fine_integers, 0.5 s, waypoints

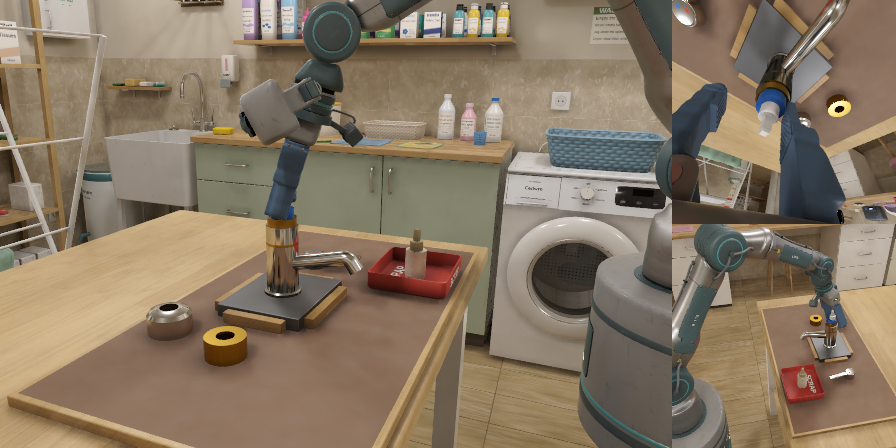R 544 388 167, 24 17 -96, -55 84 1, 66. Camera 49 972 354, 54 -80 -26, -83 -56 1
54390,38822,16697,-8125,27367,1325,6644

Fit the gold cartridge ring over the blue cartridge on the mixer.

53862,39829,23324,-8253,27397,1336,6647
